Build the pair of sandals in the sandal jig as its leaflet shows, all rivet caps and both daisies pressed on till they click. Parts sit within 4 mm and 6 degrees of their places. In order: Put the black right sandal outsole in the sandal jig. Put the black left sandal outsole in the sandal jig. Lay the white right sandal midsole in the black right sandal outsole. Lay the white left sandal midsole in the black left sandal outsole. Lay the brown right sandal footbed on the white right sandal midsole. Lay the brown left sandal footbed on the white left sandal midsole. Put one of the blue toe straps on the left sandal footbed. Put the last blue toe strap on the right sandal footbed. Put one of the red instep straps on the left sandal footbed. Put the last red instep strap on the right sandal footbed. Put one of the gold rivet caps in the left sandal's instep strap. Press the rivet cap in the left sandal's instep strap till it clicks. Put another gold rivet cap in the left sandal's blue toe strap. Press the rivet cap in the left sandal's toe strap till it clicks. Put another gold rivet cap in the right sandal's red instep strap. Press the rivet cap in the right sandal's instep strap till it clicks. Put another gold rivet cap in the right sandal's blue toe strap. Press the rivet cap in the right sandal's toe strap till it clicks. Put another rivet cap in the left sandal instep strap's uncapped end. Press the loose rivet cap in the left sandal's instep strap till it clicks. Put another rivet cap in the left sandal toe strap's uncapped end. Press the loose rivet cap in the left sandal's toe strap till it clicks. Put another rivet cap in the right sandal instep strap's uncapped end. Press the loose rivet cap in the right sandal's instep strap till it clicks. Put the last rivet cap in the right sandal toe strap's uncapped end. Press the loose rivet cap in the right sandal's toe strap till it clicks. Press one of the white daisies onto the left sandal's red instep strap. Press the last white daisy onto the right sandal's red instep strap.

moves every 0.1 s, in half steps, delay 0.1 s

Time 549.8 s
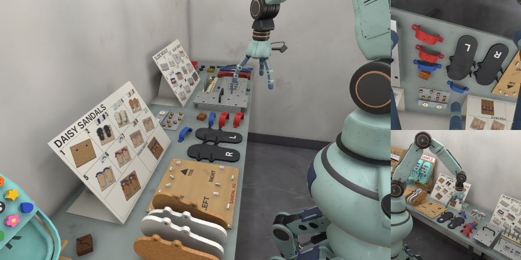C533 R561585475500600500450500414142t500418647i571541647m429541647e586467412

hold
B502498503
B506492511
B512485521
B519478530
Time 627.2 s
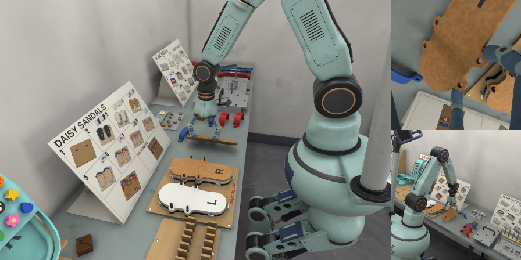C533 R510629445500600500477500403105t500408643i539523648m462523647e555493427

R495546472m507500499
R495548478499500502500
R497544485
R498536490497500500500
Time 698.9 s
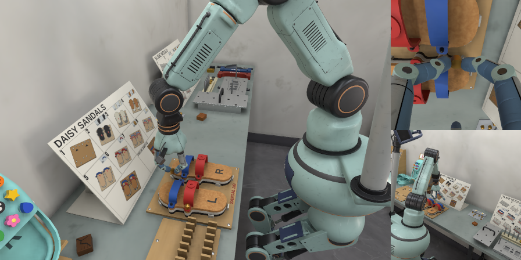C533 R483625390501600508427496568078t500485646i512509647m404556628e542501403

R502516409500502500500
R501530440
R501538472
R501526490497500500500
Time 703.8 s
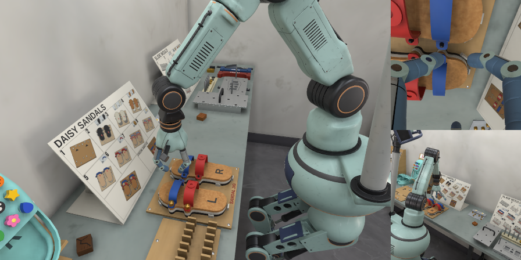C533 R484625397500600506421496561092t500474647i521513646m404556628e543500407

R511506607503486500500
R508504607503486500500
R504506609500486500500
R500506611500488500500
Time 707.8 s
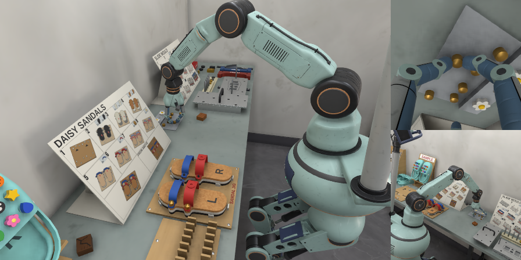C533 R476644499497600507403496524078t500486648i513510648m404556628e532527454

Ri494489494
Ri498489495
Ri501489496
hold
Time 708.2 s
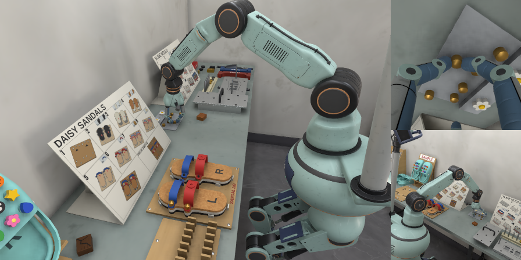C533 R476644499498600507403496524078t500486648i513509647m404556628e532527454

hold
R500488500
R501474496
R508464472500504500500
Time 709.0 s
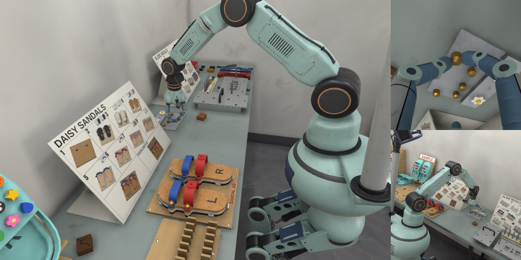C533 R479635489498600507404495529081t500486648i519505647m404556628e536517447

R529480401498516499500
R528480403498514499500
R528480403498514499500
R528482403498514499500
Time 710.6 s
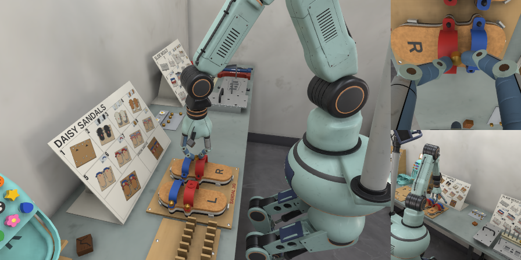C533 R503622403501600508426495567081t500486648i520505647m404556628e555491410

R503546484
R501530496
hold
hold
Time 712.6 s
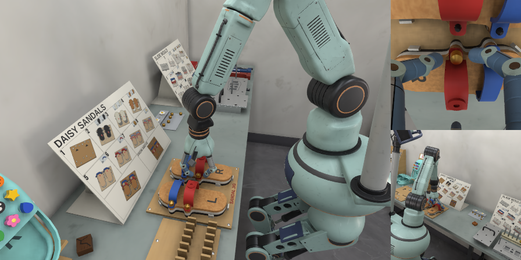C533 R504634399501600506428497570096t500472646i527511647m404556628e547497407

Ri497501499
Rt500501500
hold
hold
R503484500
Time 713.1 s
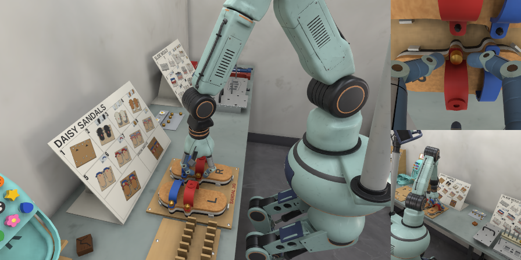C533 R504634399501600506428497570092t500475647i522512646m404556628e547497407

R507470498
R520480496
R529496494
R522508495
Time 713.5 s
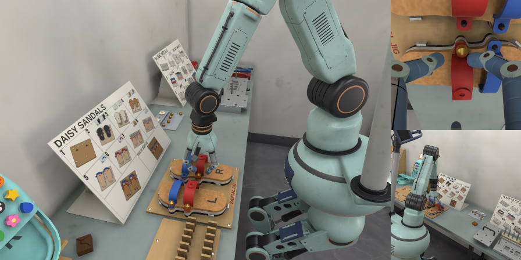C533 R507630398501600506428496570092t500475647i522512646m404556628e551494408

R507512498
R497514500
R496512499
R496512499i500501501
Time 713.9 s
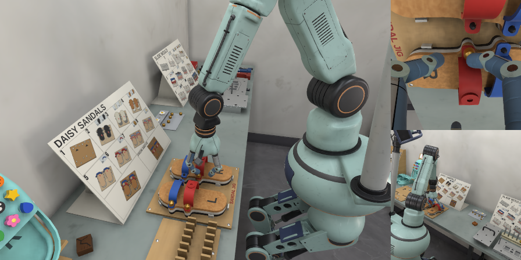C533 R508632398501600506428496570091t500475647i521511645m404556628e550495407

R497516500i502502503
R500514500
hold
Ri506504505
Ri507504505
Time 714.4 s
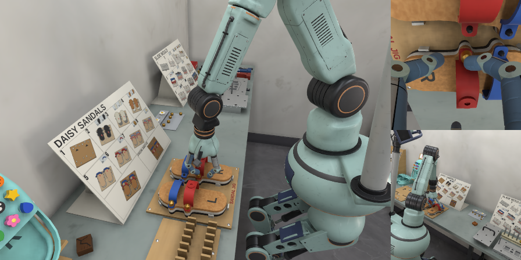C533 R507633397500600506428496569088t500475647i517510644m404556628e549495407

R503508503i509504505
R503488503i511505505
R503466505i513506505
R505446528501508498500i507503502
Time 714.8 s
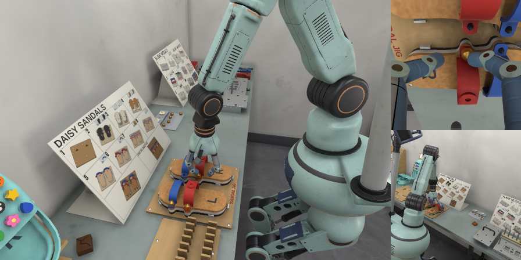C533 R508630398501600506428496570094t500475647i525514648m404556628e551494407

R510438556501518498500i498499499
R516462582498524499500i494497498
R516492598498528499500i493497498
R514510607501532498500
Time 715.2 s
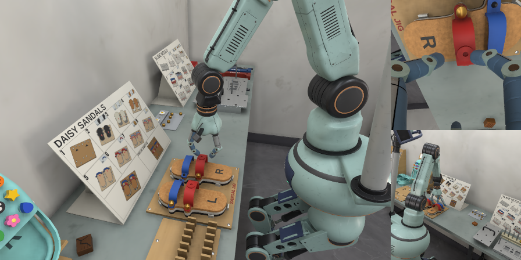C533 R510621412502600505439497579094t500475647i525514648m404556628e560489413

R509516603503530500500
R501516603503530500500
R488516606501530498500
R474516601502526501500
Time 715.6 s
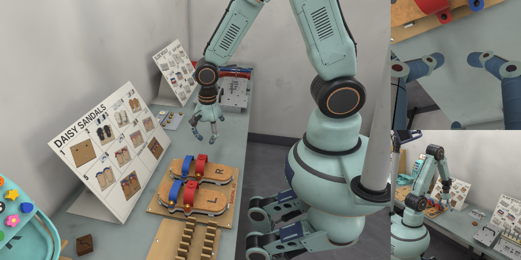C533 R512624434504600504459497591092t500475647i522512647m404556628e559490420

R462516602502526501500
R455514596503524500500
R448514595503522500500
R440514591503520500500
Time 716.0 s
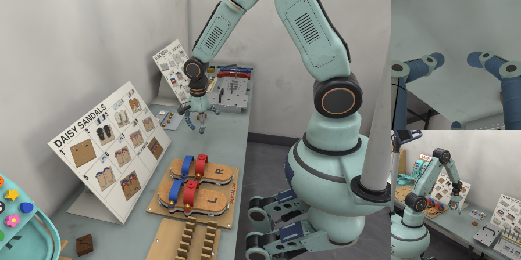C533 R504627456505600504477498597092t500475647i522512647m404556628e552496430

R437512586503520500500
R434512583502520501500
R432512582502520501500
R431512583503518500500
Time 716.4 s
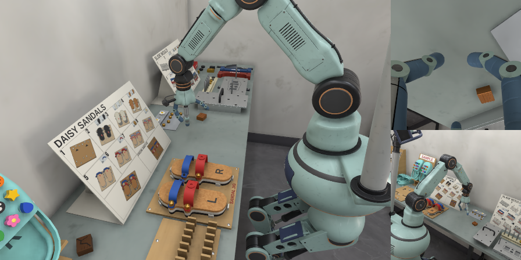C533 R490630476506600503492497600092t500475647i522512647m404556628e542506440

R431512583503518500500
R434516580502518501500
R439520577502518501500
R455530556502512501500
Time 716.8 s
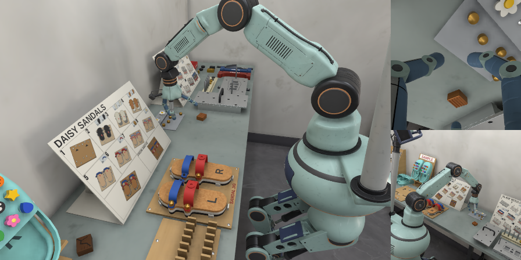C533 R476633494507600503507497600092t500475647i522512647m404556628e534522450

R474534530502506501500
R488522514
hold
hold
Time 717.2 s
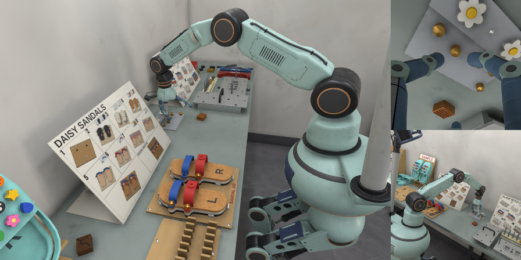C533 R471638500507600503511497599092t500475647i522512647m404556628e529534455

hold
R498514499502502501500
R498528499500502503500
R498528499
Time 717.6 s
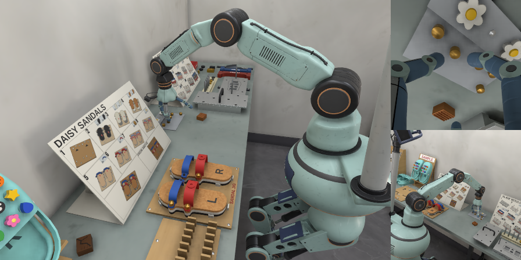C533 R471640500506600503512496599092t500475647i522512647m404556628e529534455

R500520500
R500510500
hold
hold
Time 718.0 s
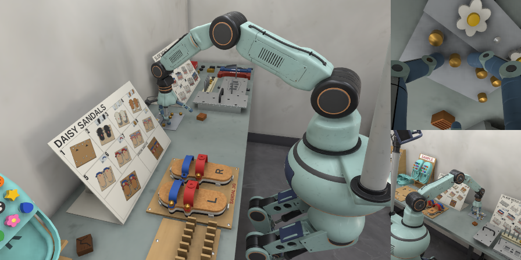C533 R471644500506600503512496599092t500475647i522512647m404556628e528536456

R500500500t500510500i492495500
hold
hold
Ri496498499
Rt500502499i497498498
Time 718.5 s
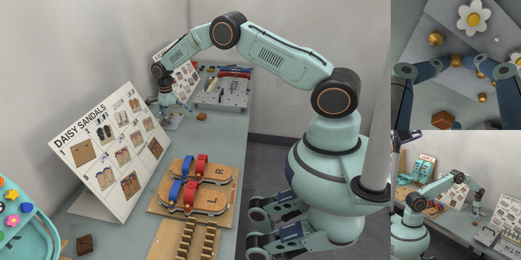C533 R471644500505600503512496599081t500484647i515509648m404556628e528536456

Ri495498498
Rt500503498i494497497
Rt500503498i494496497
Rt500504498i495494497
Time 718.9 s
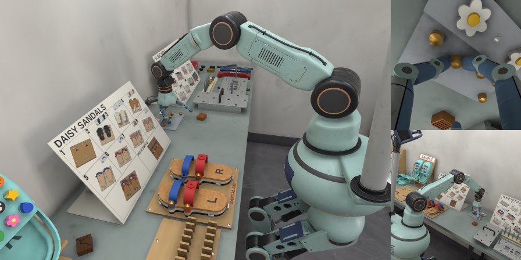C533 R471644500505600503512496599079t500484647i513509647m404556628e528536456

Ri497493497
hold
hold
R500486500
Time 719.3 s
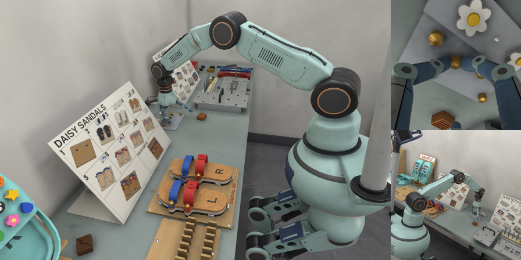C533 R471644500505600503512496599079t500484646i513508646m404556628e528536456

R503470497500498500500
R515458486500490500500
R530448471500482500500
R546448455500472500500
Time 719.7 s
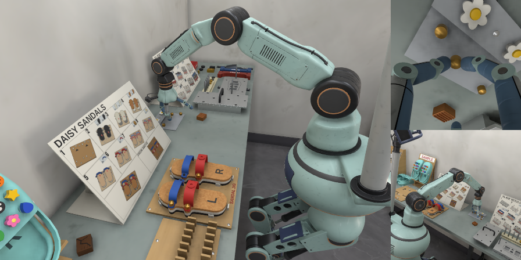C533 R472638499505600503508496600079t500484646i513508646m404556628e530531454

R556450440500462500500
R554460425500462497500
R544468412500464497500
R531480405498470499500
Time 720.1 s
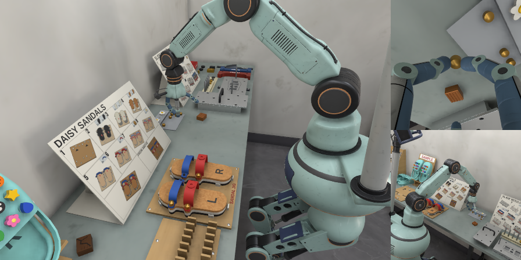C533 R483628486504600505484496599079t500484646i513508646m404556628e539513445

R522488403498474499500
R515494400498476499500
R511498398498480499500
R508500399498482499500
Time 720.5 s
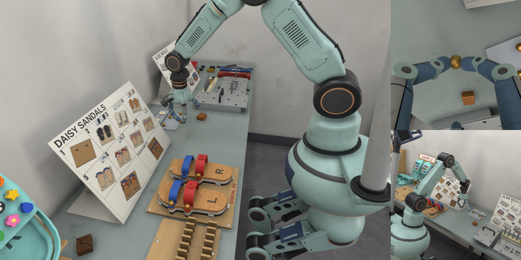C533 R488624465503600506463496593079t500484646i513508646m404556628e544503434

R507500400498480499500
R508500399498480499500
R506500397500482500500
R506500397500482500500
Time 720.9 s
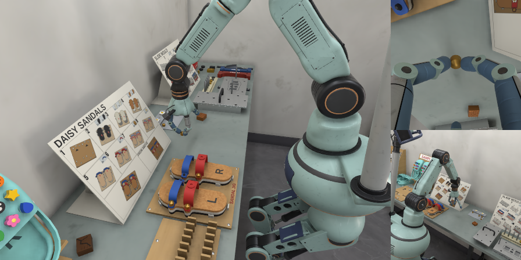C533 R489624442503600506449496586079t500484646i513508646m404556628e546499425

R507500400498482499500
R507500400498482499500
R507502400498480499500
R508508399498480499500
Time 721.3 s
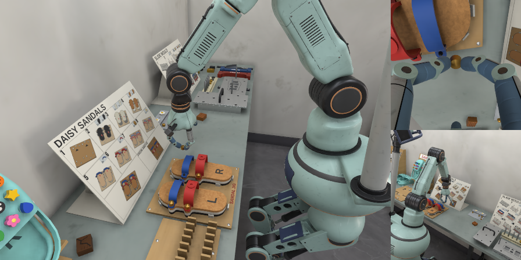C533 R490624420502600507438495578079t500484646i513508646m404556628e547497416

R508516412498484499500
R505526439498490499500
R502532470499494502500
R500524487
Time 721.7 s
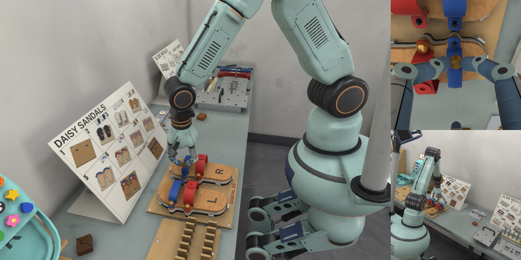C533 R492628401502600508429496570079t500484646i513508646m404556628e545499408

hold
hold
hold
R499506502498500499500
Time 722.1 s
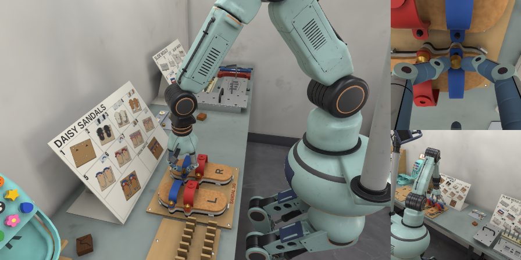C533 R492631399501600507428496569079t500484646i513508646m404556628e543500407

R499514502
R500514500
R500512500
hold
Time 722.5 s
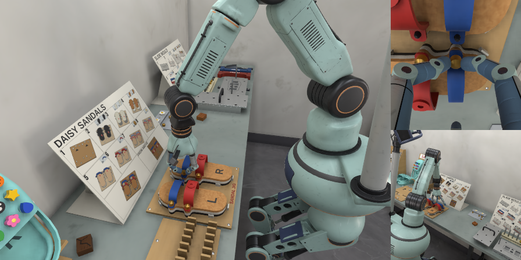C533 R491633400502600507428497569079t500484646i513508646m404556628e542501407

hold
hold
Rt500487500i509505499
Rt500487499i508505499
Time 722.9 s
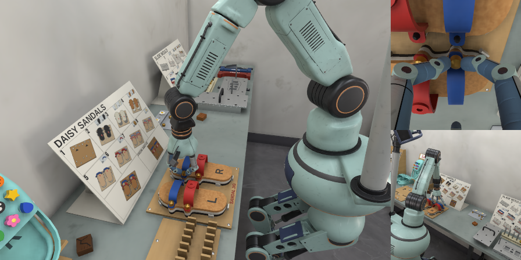C533 R491634400502600507428497569079t500484646i513508646m404556628e541502407

Rt500488498i508505499
Rt500496500i507504501
Rt500502501i503501501
Rt500504502i500500502
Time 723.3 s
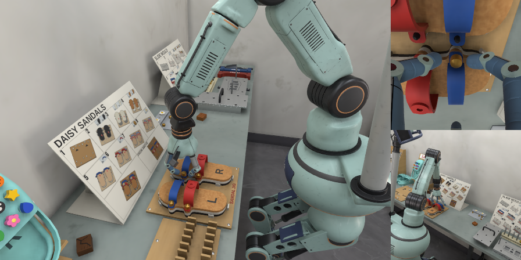C533 R491634400502600507428497569094t500471645i521513645m404556628e541502407

Ri499499501
hold
hold
hold
R496486502
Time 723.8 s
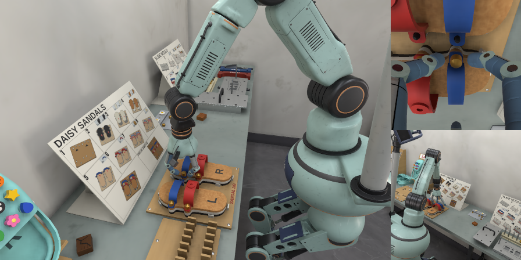C533 R491634400502600507428497569091t500475647i522513647m404556628e541502407

R490472505
R481480510
R473498513
R479510509
